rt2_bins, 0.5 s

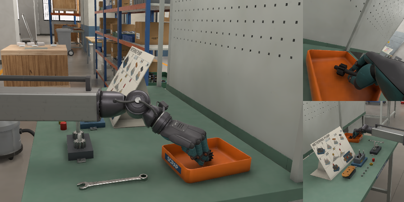R 1013 -23 26, 42 4 -91, 77 -54 33, 0, tips 17 39 121, 24 56 121, 6 47 121, -7 29 63, -17 31 56. Base. Camera 848 -760 388, 3 96 -26, 100 -2 3

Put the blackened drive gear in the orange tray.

0 128 128 128 128 128 128 155 126 110 129 128 140 130 128 146 130 127 129 136 127 128 135 128 128 128
